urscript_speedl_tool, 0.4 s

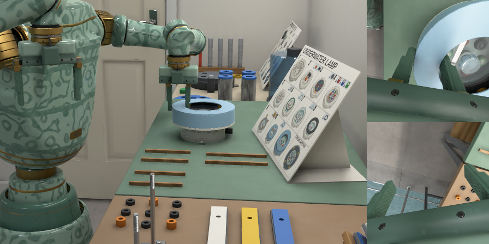R -288 282 1159, -1 100 0, 91 1 41, 110. L -12 411 1577, 0 100 0, 100 0 -9, 40. Base. Camera 1319, 0 28 96, 100 0 0

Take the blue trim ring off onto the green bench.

speedl(in_tool([0.000, 0.000, 0.000, 0.00, 0.00, 0.00]), a=5) # right
rq_move(0) # right
speedl(in_tool([0.000, -0.001, -0.033, 0.00, 0.00, 0.00]), a=5) # left
rq_move(197) # left
set_base([0.000, 0.000, 0.000])
